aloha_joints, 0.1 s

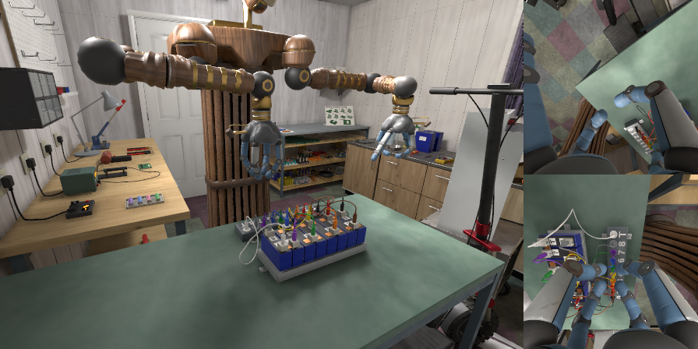R joints 48 92 -98 139 85 -83 -44, 450 -133 249, 0 0 -100, -71 71 0, 30, tips 0 -25 179, 25 0 179, 0 25 179, -25 0 179. L joints 88 87 -94 125 85 -88 -133, 498 468 249, 0 0 -100, 99 17 0, 24, tips 0 22 163, 146 0 157, 0 -22 163, -146 0 158. Torso joints 438. Base. Camera 1189 -501 529, -84 42 -33, 45 90 1
[1.528, 1.520, -1.645, 2.180, 1.481, -1.535, -2.313, 0.12, 0.000, 0.022, 0.163, 0.146, 0.000, 0.157, 0.000, -0.022, 0.163, -0.146, 0.000, 0.158, 0.836, 1.598, -1.709, 2.421, 1.480, -1.457, -0.770, 0.15, 0.000, -0.025, 0.179, 0.025, 0.000, 0.179, 0.000, 0.025, 0.179, -0.025, 0.000, 0.179, 0.438, 0.000, 0.000, 0.000]

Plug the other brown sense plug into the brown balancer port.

done
